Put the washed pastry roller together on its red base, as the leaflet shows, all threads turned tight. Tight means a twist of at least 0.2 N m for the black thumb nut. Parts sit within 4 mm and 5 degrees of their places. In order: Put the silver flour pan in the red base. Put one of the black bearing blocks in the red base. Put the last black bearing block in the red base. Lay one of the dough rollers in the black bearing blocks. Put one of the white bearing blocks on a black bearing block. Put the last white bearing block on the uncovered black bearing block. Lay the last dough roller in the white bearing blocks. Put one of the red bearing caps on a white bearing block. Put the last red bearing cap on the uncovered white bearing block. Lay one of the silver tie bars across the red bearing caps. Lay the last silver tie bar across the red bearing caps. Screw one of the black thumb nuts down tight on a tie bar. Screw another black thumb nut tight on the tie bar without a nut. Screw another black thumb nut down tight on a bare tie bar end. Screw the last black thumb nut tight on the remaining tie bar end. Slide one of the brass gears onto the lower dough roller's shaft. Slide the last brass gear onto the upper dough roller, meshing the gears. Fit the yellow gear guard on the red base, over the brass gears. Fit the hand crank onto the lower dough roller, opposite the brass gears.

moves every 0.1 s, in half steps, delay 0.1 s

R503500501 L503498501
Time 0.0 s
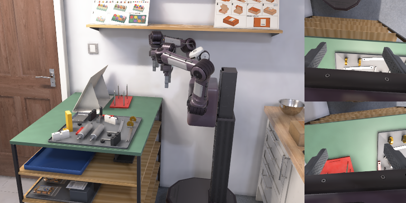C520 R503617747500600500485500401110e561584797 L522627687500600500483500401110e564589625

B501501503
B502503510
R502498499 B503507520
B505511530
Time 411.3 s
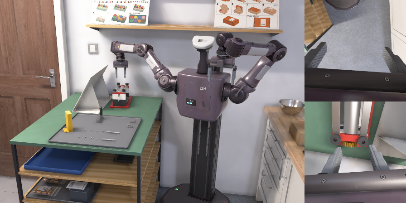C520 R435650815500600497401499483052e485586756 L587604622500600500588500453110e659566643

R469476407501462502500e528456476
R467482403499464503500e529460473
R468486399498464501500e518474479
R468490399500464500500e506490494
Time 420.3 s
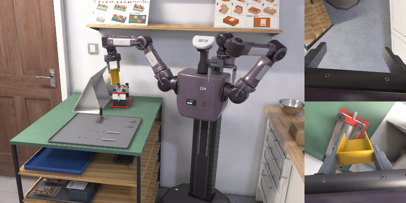C520 R429632784509600496410506456061e483571734 L587605621500600500588500453110e659566643

R538502599505536503500e486532539
R535504598505536503500e482538540
R534504596505536503500e485540543
R531504585506532504500e489540542
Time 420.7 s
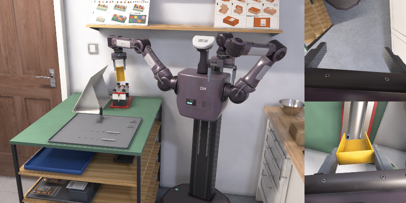C520 R436633806506600497402506483061e481577742 L587604621500600500588500453110e659566643

R524502570506526504500e498532537
R518502553503520503500e501524529
R512502540503512501500e503518522
R508506537503506503500e501522523
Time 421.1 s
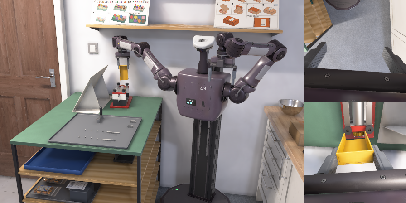C520 R441635821503600498400503502061e480584750 L587604622500600500588500453110e659566643

R506516538e499530528
R503532535501500504500e499534528
R501548527501500504500e501532527
R496568520
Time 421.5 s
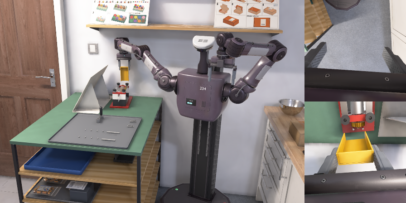C520 R441640829501600499400501504061e480590756 L587604622500600500588500453110e659566643

R494580513501500502500
R494574506
R497556503
R498538501
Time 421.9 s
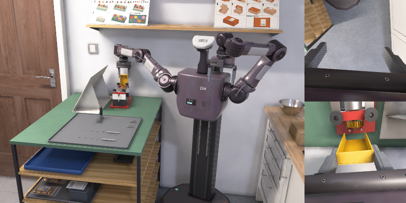C520 R440657831500600499400500504061e481597761 L587604622500600500588500453110e659566643

R499522498
R502508499
hold
hold
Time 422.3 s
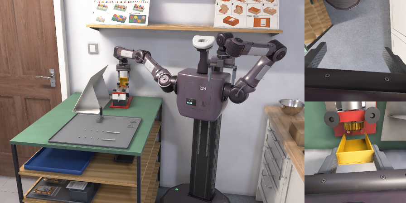C520 R439661832500600499400500504061e481599763 L587604622500600500588500453110e659566643

hold
hold
R501498497
hold
R503500497
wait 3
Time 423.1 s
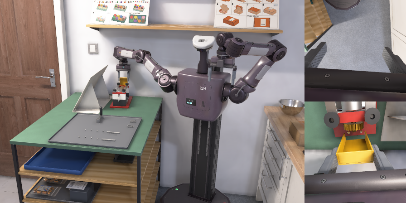C520 R439662831500600499400500504061e481599763 L587604622500600500588500453110e659566643

R502500487
R502506474
R503514465e535476509
R502518463e546474512
